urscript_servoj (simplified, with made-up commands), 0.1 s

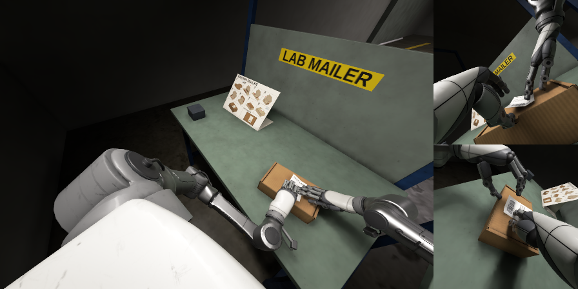R joints 55 49 -75 103 78 -43 -21, 589 -117 915, 1 -6 -100, 16 98 -6, 40, tips 30 105 101, 28 155 104, 5 168 107, -19 155 106. L joints 27 22 -82 96 -60 -91 103, 543 25 959, 79 10 -60, -60 -8 -80, 48, tips 13 -17 133, 25 -81 135, 6 -81 135, -11 -82 131. Torso joints 865. Base. Camera 111 54 1565, 51 48 -72, 69 -73 0
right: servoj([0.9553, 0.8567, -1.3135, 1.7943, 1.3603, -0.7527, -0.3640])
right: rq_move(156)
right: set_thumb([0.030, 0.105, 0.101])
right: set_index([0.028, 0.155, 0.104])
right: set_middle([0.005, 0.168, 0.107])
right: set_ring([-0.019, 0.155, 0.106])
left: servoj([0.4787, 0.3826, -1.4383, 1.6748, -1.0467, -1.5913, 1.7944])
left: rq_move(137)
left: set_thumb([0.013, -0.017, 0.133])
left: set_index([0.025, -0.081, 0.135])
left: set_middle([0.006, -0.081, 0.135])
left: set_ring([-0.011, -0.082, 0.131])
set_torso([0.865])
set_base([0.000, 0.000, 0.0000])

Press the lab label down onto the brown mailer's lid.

right: servoj([0.9744, 0.8358, -1.3379, 1.7758, 1.3392, -0.8007, -0.3265])
right: rq_move(192)
right: set_thumb([0.030, 0.104, 0.102])
right: set_index([0.028, 0.154, 0.105])
right: set_middle([0.003, 0.150, 0.125])
right: set_ring([-0.019, 0.155, 0.107])
left: servoj([0.4401, 0.4234, -1.4478, 1.7655, -1.0810, -1.6224, 1.7557])
left: rq_move(97)
left: set_thumb([0.011, 0.000, 0.133])
left: set_index([0.024, -0.081, 0.135])
left: set_ring([-0.011, -0.082, 0.132])
set_base([0.000, 0.000, -0.0001])
